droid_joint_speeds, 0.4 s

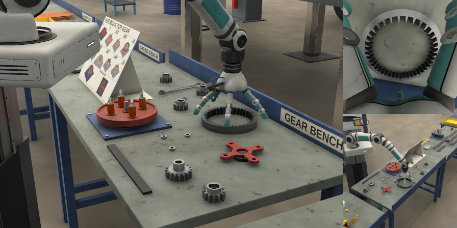R joints -48 75 61 0 45 -39, 501 499 33, 0 0 -100, 4 100 0, 158, tips 0 -117 127, 110 -36 130, 70 96 128, -70 96 129, -112 -36 129. Torso joints 864. Base. Camera 544 -899 584, -16 92 -37, 99 16 -2

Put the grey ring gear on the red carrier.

[-0.01, 0.09, -0.07, 0.00, -0.02, 0.01, 0.00, 0.000, 0.030, 0.026, -0.039, 0.013, 0.026, -0.020, -0.029, 0.023, 0.022, -0.028, 0.023, 0.037, 0.012, 0.025, 0.000, 0.000, 0.000, 0.000]
